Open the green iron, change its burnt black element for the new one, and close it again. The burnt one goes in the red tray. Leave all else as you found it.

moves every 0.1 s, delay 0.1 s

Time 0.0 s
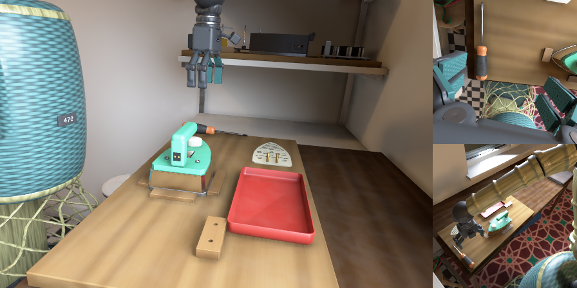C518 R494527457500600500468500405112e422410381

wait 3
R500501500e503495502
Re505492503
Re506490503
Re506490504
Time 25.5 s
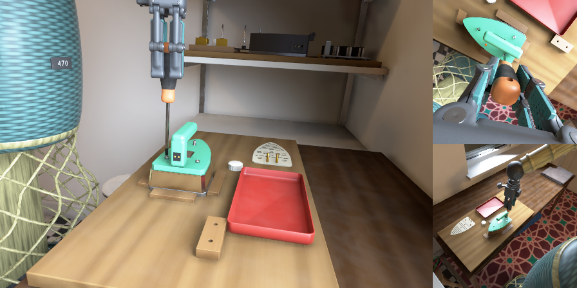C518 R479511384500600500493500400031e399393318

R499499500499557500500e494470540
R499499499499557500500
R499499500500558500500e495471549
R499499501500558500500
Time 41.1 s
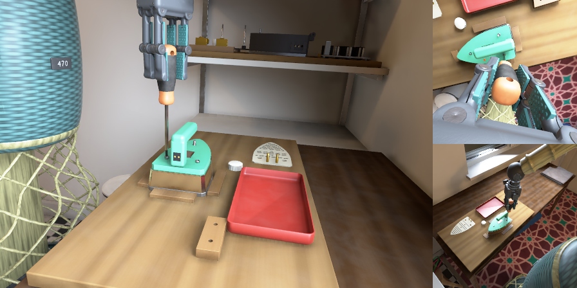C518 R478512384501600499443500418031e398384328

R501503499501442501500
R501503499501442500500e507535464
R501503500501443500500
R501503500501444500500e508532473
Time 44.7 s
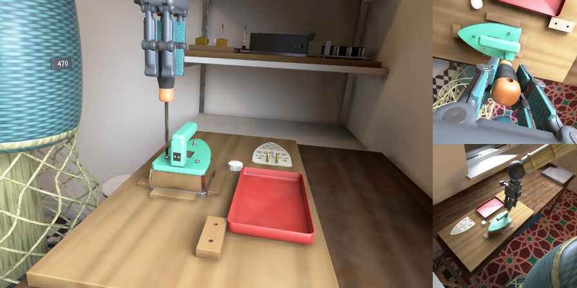C518 R478510384500600501466501406031e397389322

R500499502500558500500e496470547
R500499502500558500500
R500499502500557500500e498474553
R501499502499557500500
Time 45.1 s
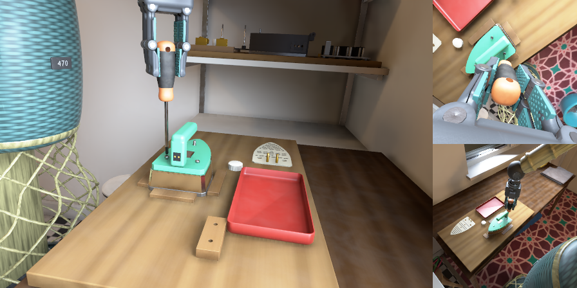C518 R478510384500600500406500467031e396375342

R501499502499557501500e501481557
R502499501500557500500
R502500500500542500500
R500501500500518500500e502496517
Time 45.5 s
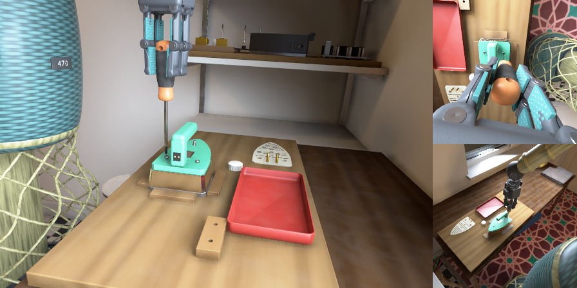C518 R478510385500600500409500541031e396367367

hold
R500501500500500500500
R500502501
R500505501
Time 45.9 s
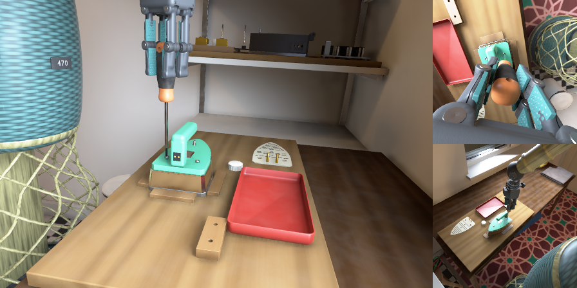C518 R479510384500600500424500564031e397366372

R500505500
hold
hold
hold
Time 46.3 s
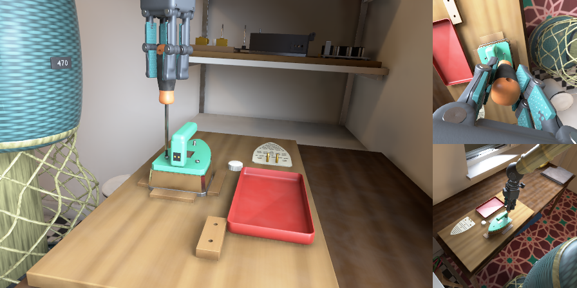C518 R479511384500600500423500564031e398366372

R499502500500476500505e500506474
R498502500500451500500
R498503498501442500500e499519438
R498502498502442500500
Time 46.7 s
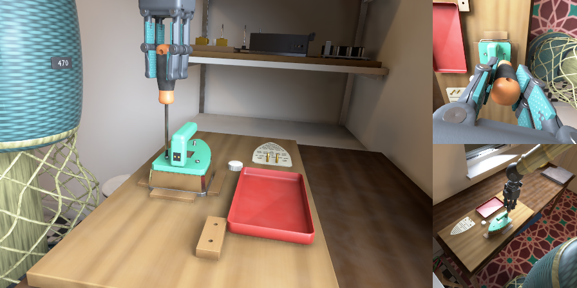C518 R478511385500600499406501533031e397368364

R499502498501442500500e502527437
R500503498501442501500
R500503498501442501500e505533443
R500503498501442501500
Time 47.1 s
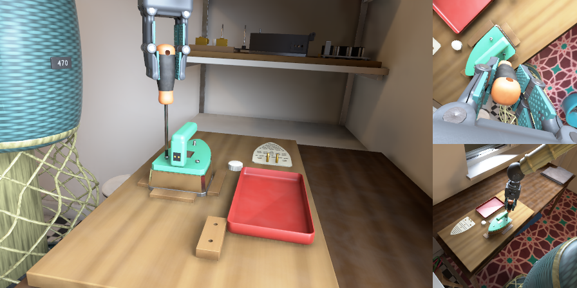C518 R478512384500600499414500449031e397378338

R500503499501441500500e505536452
R501503499501442501500
R501503499501442501500e507536460
R501503499501442500500
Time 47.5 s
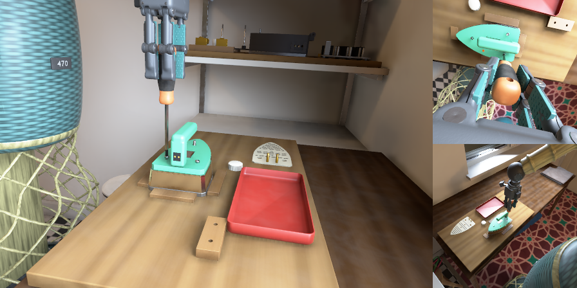C518 R478512384500600499484499401031e399391319

R501503500501443500500e507533469
R502503500501444500500
R502503500501444501500e508530476
R501503501501445500500
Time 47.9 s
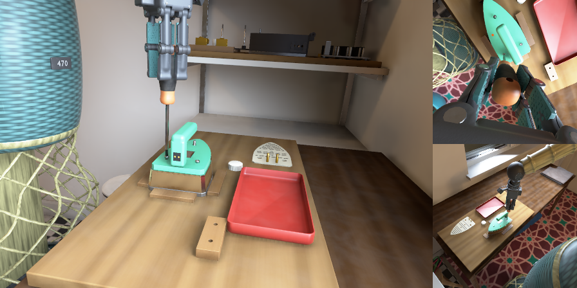C518 R479512383500600499564499423031e401404306

R501503501501444500500e507528481
R501503502501444500500
R501503501501446500500e506525485
R500503501501447500500
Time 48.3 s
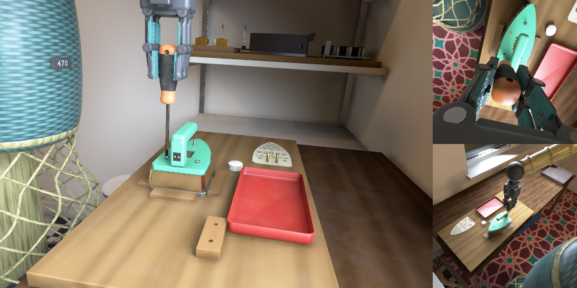C518 R480512384500600500600500496031e404415299

R500503501501447500500e505523487
R500503501501446500500
R500503501500455500500e505519491
R500503501500476500500
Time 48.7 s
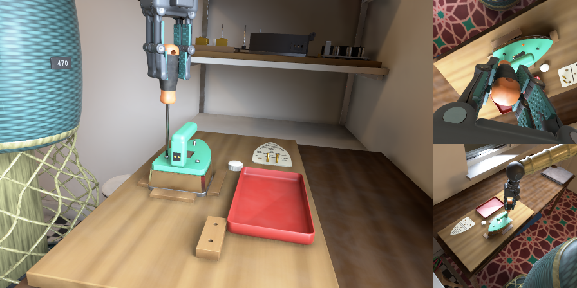C518 R480512384500600500572500569031e406423294

hold
hold
R500499500500499500490
R499496500501503500500
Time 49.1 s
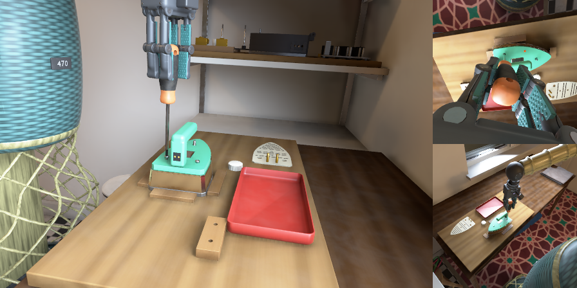C518 R480512385500600500556500583031e407426293

R500495500501522500500
R500496500500542500500e495484507
R500498500499550500500e496482509
R500499499499552501500
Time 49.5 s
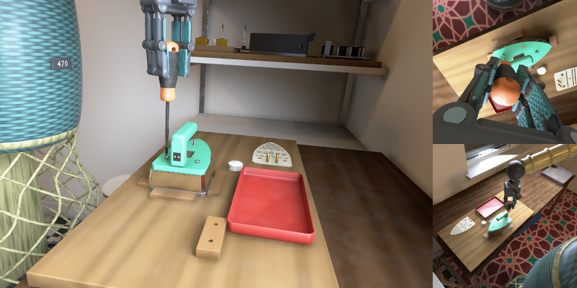C518 R480510384500600501580500560031e405423294

R500499499500553500500e494479512
R499499500500554500500
R499499499500555500500e493478514
R499499499500555500500
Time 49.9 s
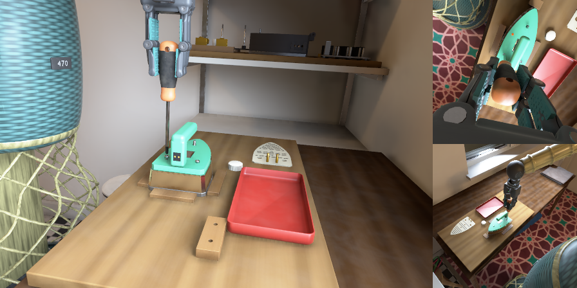C518 R479510384500600500599500484031e403413300

R499500499500555500500e494476518
R499499500500555501500
R498499500499555501500e495474523
R498499501499556500500
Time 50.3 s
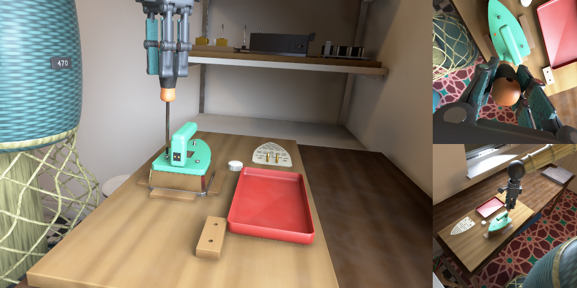C518 R479510383500600501563500422031e400402307

R498499501500557500500e493470530
R499499501500557500500e494470533
R499499501500557500500
R499499501500557501500e495469542
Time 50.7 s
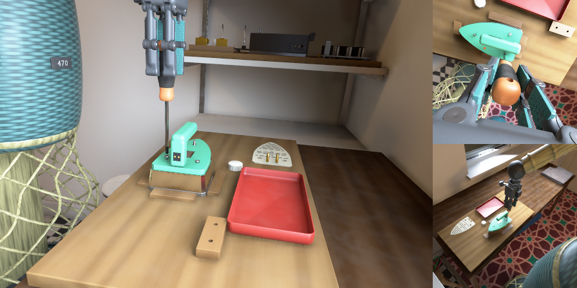C518 R478510383500600500472500404031e397390320

R499499502499558501500e496470545
R500499502499557500500
R500499502500557500500e497473553
R500499502500557500500e499476554
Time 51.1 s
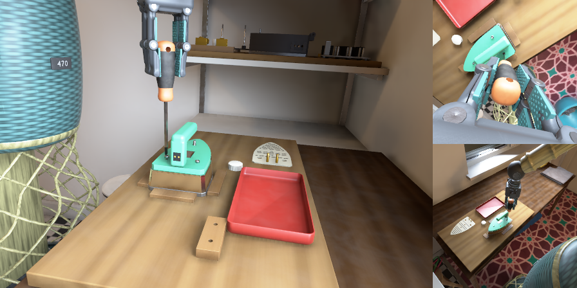C518 R478510384500600500413500451031e395376341

R500500502499557500500e501479556
R501500502499557501500
R501499501500548500500
R501500501500526500500
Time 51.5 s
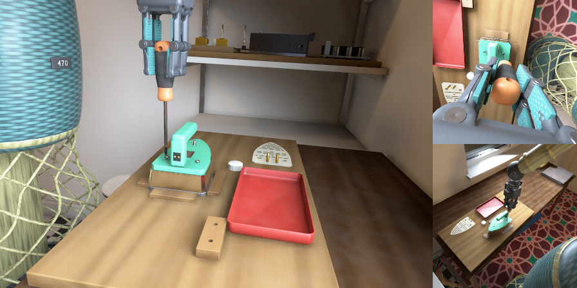C518 R478510384500600500411500545031e396367365

R500501500500507500500
hold
R500502500500500500500
R499504501
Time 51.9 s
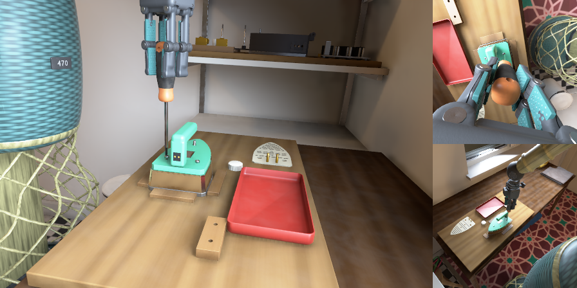C518 R479510384500600500423500564031e397365372

R500505500e503502497
R500503500
hold
hold
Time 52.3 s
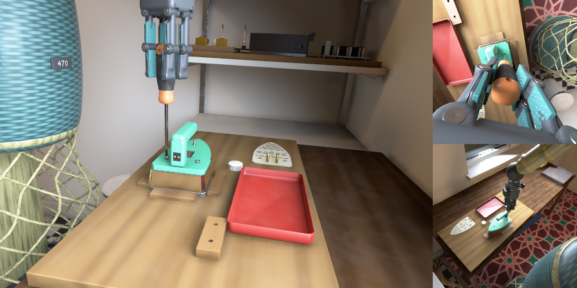C518 R479511384500600500424500565031e397366372

hold
R499502500500476500505
R499502499500453500500e500512452
R499503498501445500500
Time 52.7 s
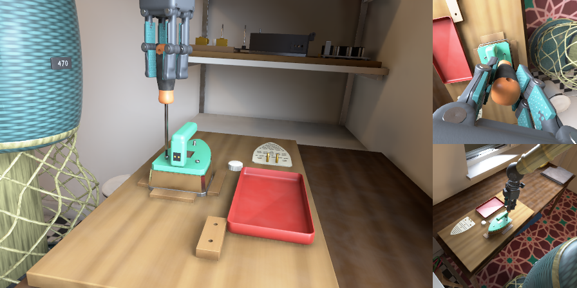C518 R478511385500600499415501553031e397366369

R499502497502444500500e501522438
R499502499501444500500e502526439
R500503499501445501500
R500503498501445501500e504531446
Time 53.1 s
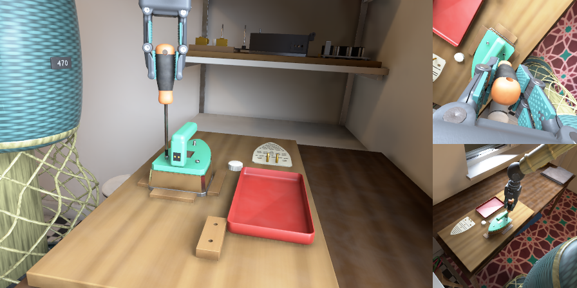C518 R478511384501600499404500473031e396374345

R500503498501444500500
R500503499501444500500e505534452
R501503499501444501500
R501503499501444501500e507535460
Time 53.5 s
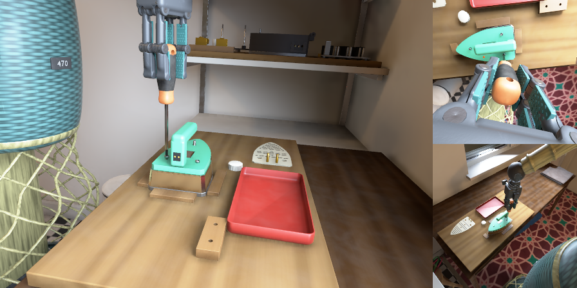C518 R478511384501600499455500411031e397387325

R501503499501444500500
R501503500501444500500e507533469
R502503500500445500500
R502503500500444500500e508530475
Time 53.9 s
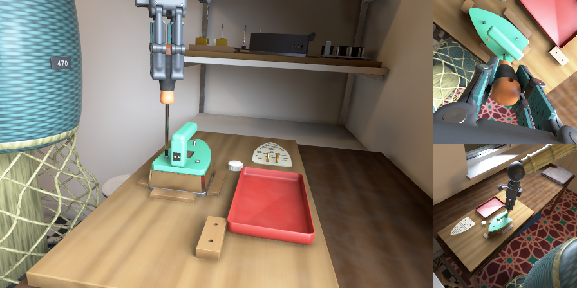C518 R479511383500600500536500407031e400400310

R501503501501444500500
R501503501501444500500e507528480
R501503501500444500500
R502503501500445500500e507526484
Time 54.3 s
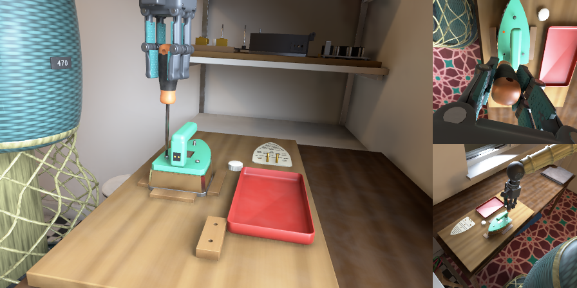C518 R479512384500600500593500464031e403411301

R501503501500449500500
R501503500501467500500
R500503500501487500500
hold
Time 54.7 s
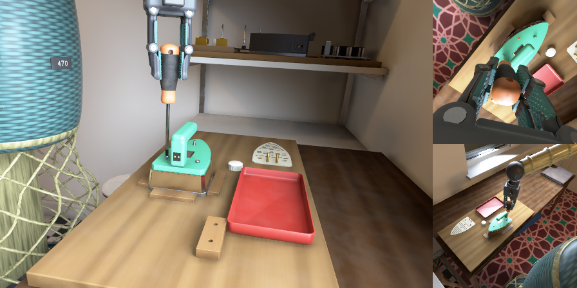C518 R480512384500600500595500532031e405419297

hold
R501498500500500500490
R500494499500504500500
R499492496500523500500e493493501
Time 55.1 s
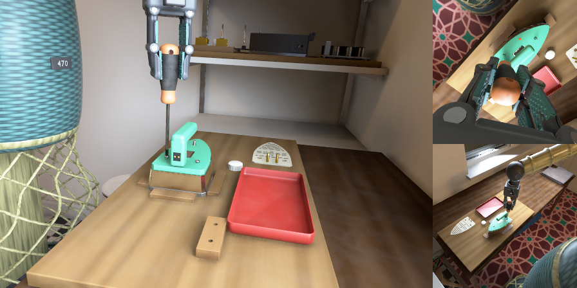C518 R480511384500600500594500534031e405419296

R498493493500544500500e488486504
R498496488500553500500e485483506
R498498484499555500500e483483506
R498499480499555501500e482484505
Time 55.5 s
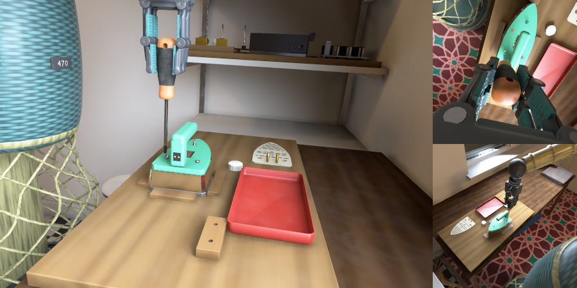C518 R479509381500600500598500480031e400414298

R500499478500555501500e483483506
R504499480500554500500e487482509
R508499483499554500500e492480514
R512500487499555500500e499479519
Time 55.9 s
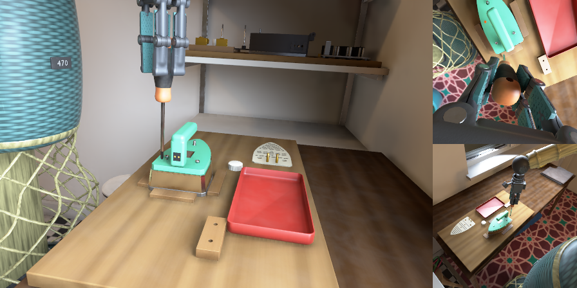C518 R479509372500600501551501414031e393407300

R515499491499555500500e504476524
R517499497499555500500e509474530
R518499503500555500500e513472536
R516499509500555500500e514470541
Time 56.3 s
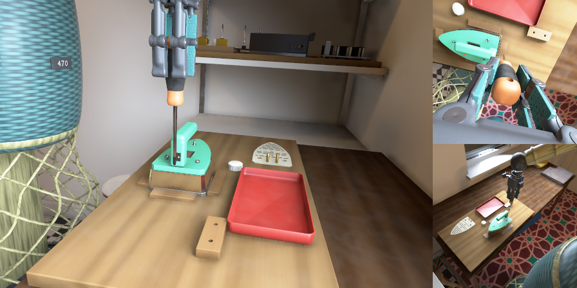C518 R485509367500600500470500405031e394397310

R513499513500555500500e515470546
R510499518499555500500e514470551
R508499521499555500500e513471556
R505500522500555500500e510472559
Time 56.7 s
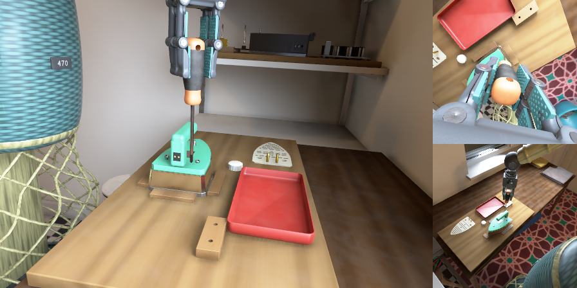C518 R491509372500600500409500459031e401384330

R502500519500555500500e507475559
R500500514500555500500e505478558
R500501510500551500500e504483553
R500501506500532500500
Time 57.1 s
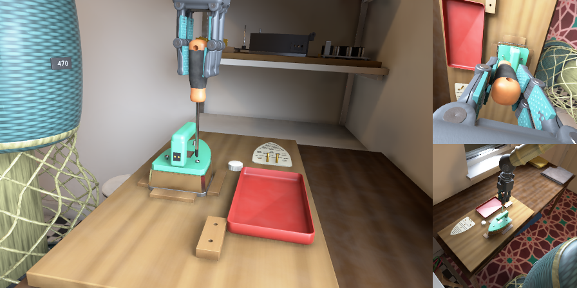C518 R493509380500600500408500540031e405373356

hold
R500499499500501500500
hold
R500500501
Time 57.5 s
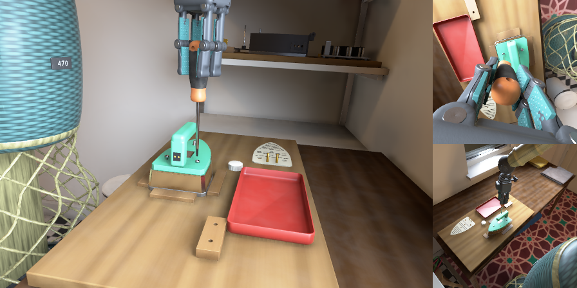C518 R493509381500600500424500565031e405371365

R500502501
R500503500
R501503500
R500503501
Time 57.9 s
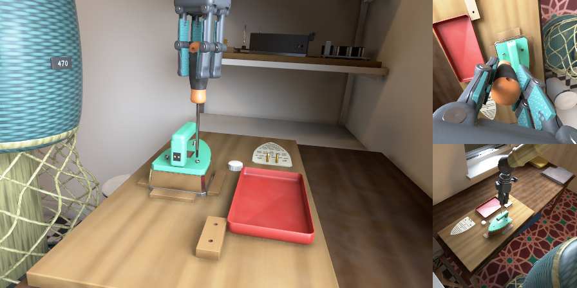C518 R493510382500600500423500564031e406371365

R500505501
R500506500
R500504500
hold
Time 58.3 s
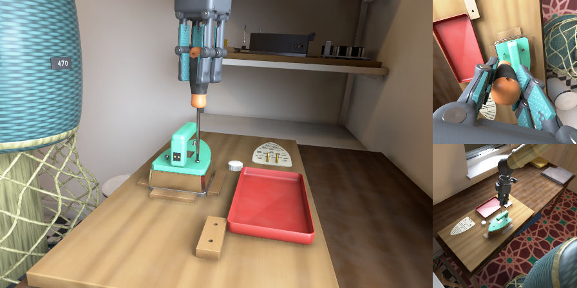C518 R493512382500600500423500564031e408371365

hold
R499503499500476500500e501508474
R499503499500452500500
R499503497501443500500e500522442
R500503498502442500500
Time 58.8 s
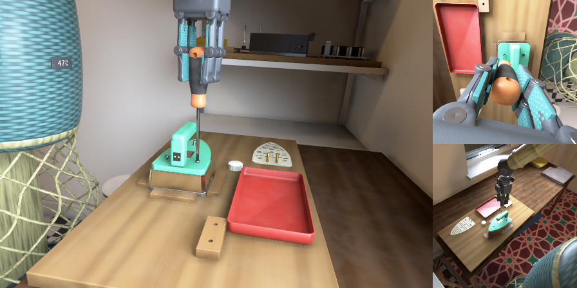C518 R493512382500600499406501534031e407374357

R500502499501442500500e501528445
R500502499501441500500
R500502499501442501500e503533450
R500502499501442501500
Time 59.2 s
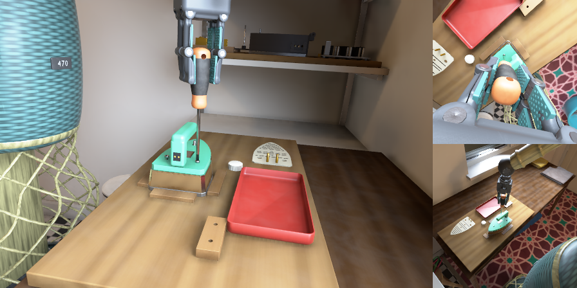C518 R493512381501600499414500449031e407384334

R500502499501442501500e505534458
R500502499501443501500
R501502499501444501500e506532468
R501502500500444501500e507532472
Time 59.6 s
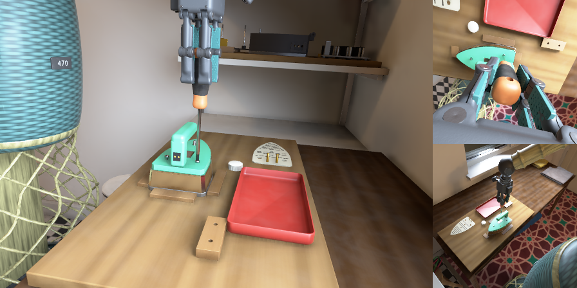C518 R494512381501600500484500401031e408398317

R501502501500444501500
R501502501500445501500e507527480
R501502501500446500500
R501502500500445500500e506525483
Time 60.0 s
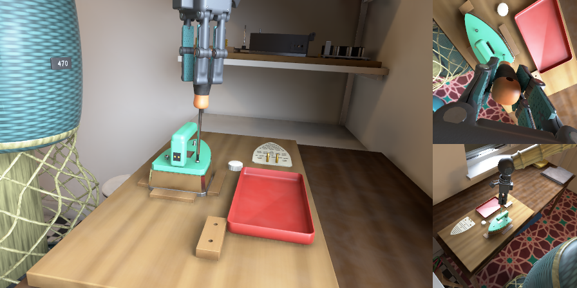C518 R494512381500600500563500422031e410410306

R500502501500445500500
R500502501500447500500e506522487
R500502501500448500500
R500502501500448500500e505520490
